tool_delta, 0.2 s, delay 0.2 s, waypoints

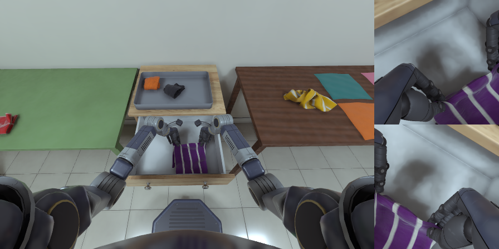R 82 747 373, -23 86 -45, -13 43 89, 0, tips 16 37 125, 22 52 126, 4 51 125, -12 47 122, -27 49 109. L -51 748 371, 32 84 -45, -12 -43 -89, 0, tips 14 -39 125, 21 -52 126, 6 -53 127, -13 -47 122, -28 -49 110. Base. Head 0 56. Camera 1491, 0 83 56, 100 0 0

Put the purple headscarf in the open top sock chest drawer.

R493538509508500502500t504535483i496479490m501490495r500501500l500500500 L492462508492500497500t505462481i498522490m499512494r500500500l500500500 B500499500
